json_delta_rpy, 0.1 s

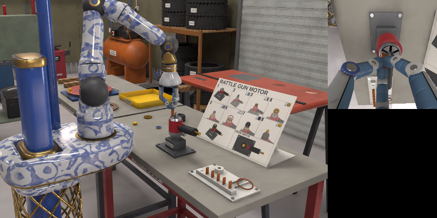R 373 -58 200, 4 -2 -100, 87 -49 4, 0, tips 0 -5 146, 7 4 146, -8 4 146. Base. Camera -423 -1263 637, 51 81 -30, 85 -53 0

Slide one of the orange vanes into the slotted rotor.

{"arm": {"position": {"x": 1.6, "y": 1.6, "z": -1.9}, "rotation": {"roll": 0.0, "pitch": 0.0, "yaw": -0.5}}}
